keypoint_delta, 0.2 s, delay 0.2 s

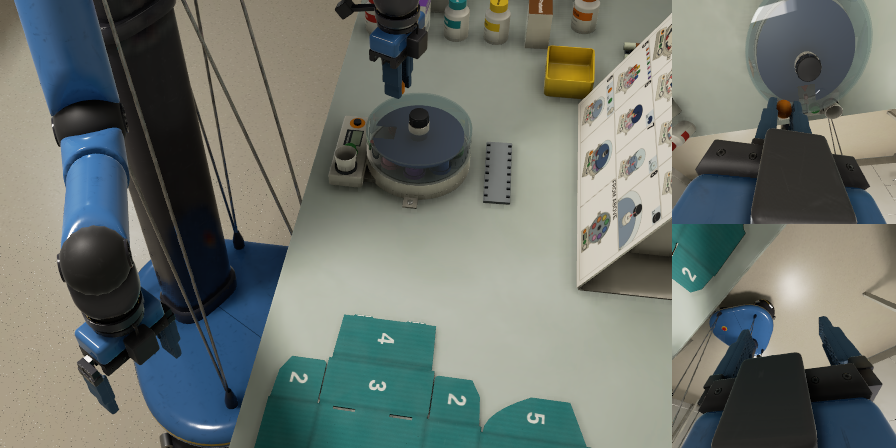R -297 969 624, 0 100 0, -66 0 -75, 94. L 51 978 1174, 1 100 0, -54 1 -84, 21. Base. Camera 1113, -4 75 66, 100 5 0

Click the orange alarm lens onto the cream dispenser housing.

R500500500 L436532527502501509493501494 B500500500
